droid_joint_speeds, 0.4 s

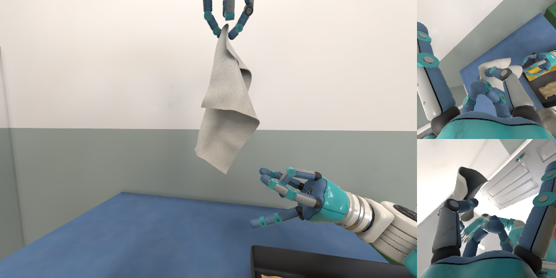R joints 22 7 -6 85 116 -67 -171, 473 -53 224, 11 93 34, -99 11 2, 34, tips 0 -28 123, 98 0 106, 0 20 123, 17 0 79. L joints 140 39 -98 91 -81 73 -5, 496 23 498, 68 0 -73, 7 -100 6, 1, tips 0 5 121, 98 0 107, 0 -9 123, 17 0 79. Torso joints 467. Base. Head 9 6. Camera 167 13 325, 98 15 -10, 15 -99 0

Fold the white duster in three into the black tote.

[0.27, -0.15, -0.06, -0.37, -0.03, 0.07, 0.12, 0.73, 0.000, 0.000, 0.000, 0.000, 0.000, 0.000, 0.000, 0.000, 0.000, 0.000, 0.000, 0.000, 0.00, 0.00, 0.00, 0.00, 0.00, 0.00, 0.00, 1.00, 0.000, 0.000, 0.000, 0.000, 0.000, 0.000, 0.000, 0.000, 0.000, 0.000, 0.000, 0.000, 0.000, 0.000, 0.000, 0.000, 0.00, 0.00]
